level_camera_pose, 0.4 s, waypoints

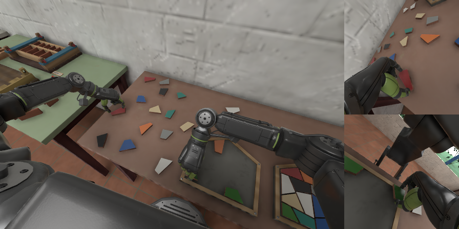R 75 557 159, -5 99 -9, -42 -11 -90, 21, tips 15 21 124, 15 70 125, 7 45 63, -10 42 56, -22 41 51. L -293 565 480, 0 100 0, -92 0 -40, 36, tips 15 -11 125, 15 -82 126, 6 -43 74, -10 -40 66, -21 -39 60. Base. Camera 605, 0 79 61, 100 0 0
R519639290495599491458489410021t500500500i500500500m500500500r500500500l500500500 L427641370500600500408500460036t500500500i500500500m500500500r500500500l500500500 B500500500

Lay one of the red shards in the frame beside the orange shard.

R519639290495599491458489410006t501515497i502486497 L427641370500600499408500461037t501501500
